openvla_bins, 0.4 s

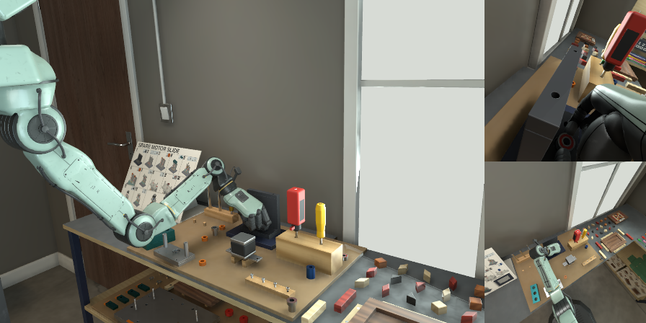R 53 236 1434, 24 88 41, 71 13 -69, 10, tips 22 35 129, 24 75 130, 8 54 76, -13 52 68. Base. Camera 641, -6 -96 -26

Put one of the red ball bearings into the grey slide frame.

128 130 129 128 128 128 17 128 128 128 128 128 128 128 127 130 128 127 130 128 128 128
